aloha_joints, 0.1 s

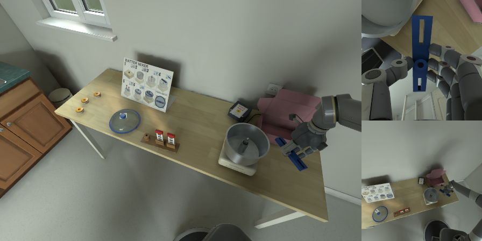R joints 22 37 49 102 -54 65 50, 595 138 263, 5 -2 -100, 90 -43 5, 25, tips 0 -27 175, 30 21 178, 0 21 178, -30 21 178. Torso joints 885. Base. Head 48 51. Camera -9 212 909, 42 47 -78, 74 -67 0
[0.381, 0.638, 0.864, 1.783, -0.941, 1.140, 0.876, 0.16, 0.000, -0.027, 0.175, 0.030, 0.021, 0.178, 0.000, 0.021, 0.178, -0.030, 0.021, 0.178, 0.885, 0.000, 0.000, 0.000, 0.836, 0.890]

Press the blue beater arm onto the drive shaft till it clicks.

[0.337, 0.650, 0.885, 1.780, -0.958, 1.144, 0.786, 0.07, 0.000, 0.010, 0.157, 0.030, 0.000, 0.169, 0.000, 0.000, 0.170, -0.030, 0.003, 0.170, 0.885, 0.000, 0.000, 0.000, 0.836, 0.889]
